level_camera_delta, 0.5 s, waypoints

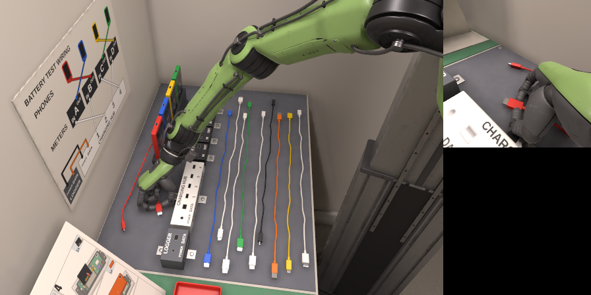R -167 828 554, 13 90 -41, -96 1 -28, 3, tips 18 34 106, 20 60 107, 6 43 67, -10 40 59. Base. Camera 824, 0 73 69, 100 0 0

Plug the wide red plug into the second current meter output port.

R480471481500499498497t501507496i500493496m500501496r500502497 B500500500
